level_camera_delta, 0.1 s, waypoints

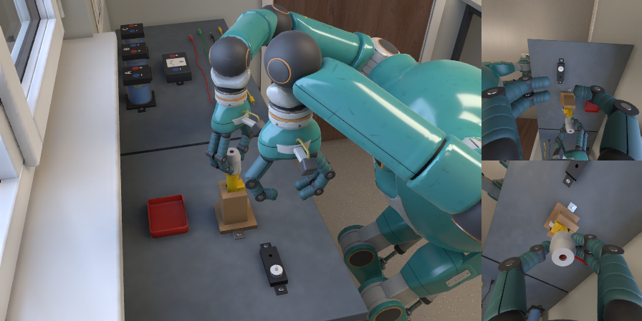R -26 608 759, 0 100 0, -65 0 -76, 28, tips 0 -23 145, 12 22 147, -12 23 146. L 65 502 536, 2 100 1, -98 2 -21, 31, tips 0 25 129, 12 -23 131, -12 -23 131. Base. Camera 779, -1 63 78, 100 2 0

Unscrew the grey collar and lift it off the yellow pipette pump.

R497500500501422500486t500522491i500482494m500482494 L499500501500501500499t500500500i500500500m500500500 B499500500
